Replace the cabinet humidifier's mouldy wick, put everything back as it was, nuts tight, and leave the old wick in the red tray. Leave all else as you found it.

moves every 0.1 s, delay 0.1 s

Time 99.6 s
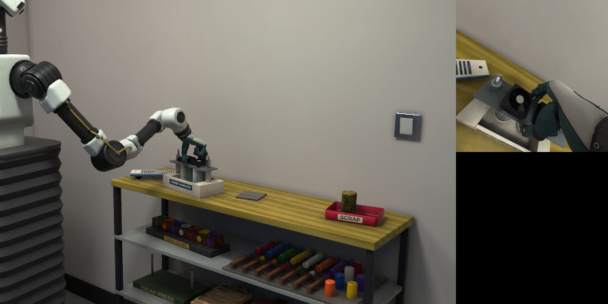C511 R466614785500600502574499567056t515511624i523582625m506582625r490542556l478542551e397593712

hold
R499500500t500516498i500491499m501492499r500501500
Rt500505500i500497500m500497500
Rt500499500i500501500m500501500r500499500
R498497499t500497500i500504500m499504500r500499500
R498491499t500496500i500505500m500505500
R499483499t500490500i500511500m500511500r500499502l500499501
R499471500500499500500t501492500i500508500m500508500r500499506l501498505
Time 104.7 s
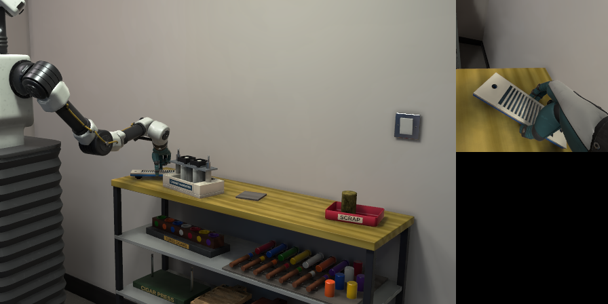C511 R426634829500600501496499600058t515509624i524582625m506582625r490540566l479539560e379586744

Rt501521498i499493500m500494499r500500497l500500497
Rt502522497i499491499m500491498l501500497
Rt502522497i499488499m500489498r500500497l501500497
R499492500t502521497r500500497
R499485500500501499500l500500498
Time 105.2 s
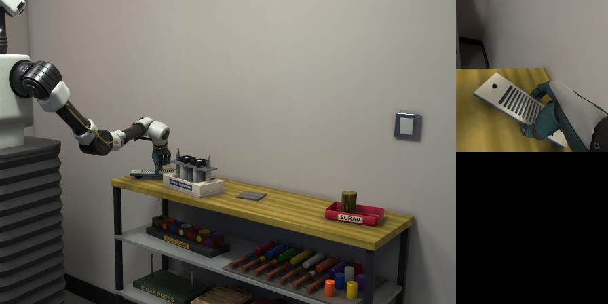C511 R426634829500600501496499600055t515512624i524582626m506582625r490540562l479539556e379586744

R499471500501505499500t501521497r500500497l500500498
R498459499500509500500
R498447499500512500500r500501497l500501498
R499441498500514500500
R505440493500516500500
